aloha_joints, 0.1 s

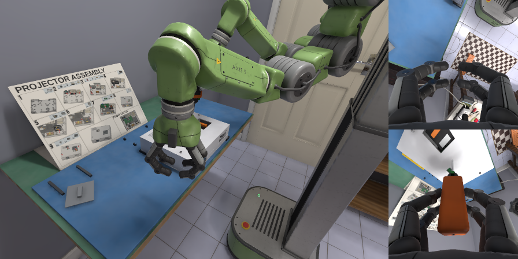R joints -54 18 38 69 141 117 53, 442 290 279, 29 39 -88, -78 62 1, 35, tips 18 -26 145, 18 25 145, -18 25 145, -18 -25 145. L joints 63 -4 65 49 56 -142 17, 288 600 186, 0 -1 -100, -91 -41 0, 16, tips 18 16 130, 18 -16 131, -18 -16 131, -18 16 131. Torso joints 781. Base. Camera 94 865 506, 43 -73 -53, -84 -54 6
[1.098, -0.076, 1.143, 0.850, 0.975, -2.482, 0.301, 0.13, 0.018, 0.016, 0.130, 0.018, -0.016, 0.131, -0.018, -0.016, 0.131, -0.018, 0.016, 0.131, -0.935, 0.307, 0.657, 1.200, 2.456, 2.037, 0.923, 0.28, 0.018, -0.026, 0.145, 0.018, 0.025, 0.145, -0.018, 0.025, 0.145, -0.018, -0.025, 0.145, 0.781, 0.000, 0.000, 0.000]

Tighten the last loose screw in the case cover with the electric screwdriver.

[1.098, -0.077, 1.142, 0.853, 0.973, -2.480, 0.299, 0.12, 0.018, 0.016, 0.130, 0.018, -0.016, 0.131, -0.018, -0.016, 0.131, -0.018, 0.016, 0.131, -0.847, 0.179, 0.734, 1.303, 2.392, 2.129, 0.879, 0.16, 0.018, 0.004, 0.132, 0.018, -0.013, 0.126, -0.018, -0.014, 0.125, -0.018, 0.014, 0.125, 0.781, 0.000, 0.000, 0.000]
